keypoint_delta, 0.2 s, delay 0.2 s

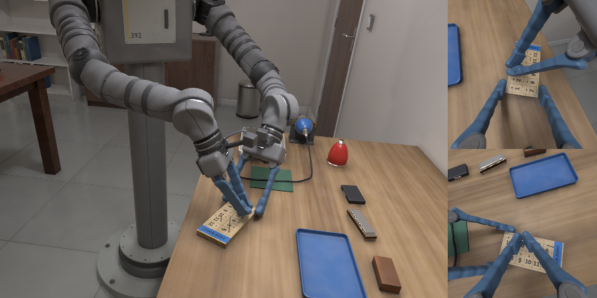R 73 460 625, 49 87 -11, -23 0 -97, 2. L 76 480 676, -33 79 -52, -84 0 54, 74. Camera 1303, 3 45 89, 100 -6 0

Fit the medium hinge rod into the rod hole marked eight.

R500500500499500496501500505 L500499500511500493488500508
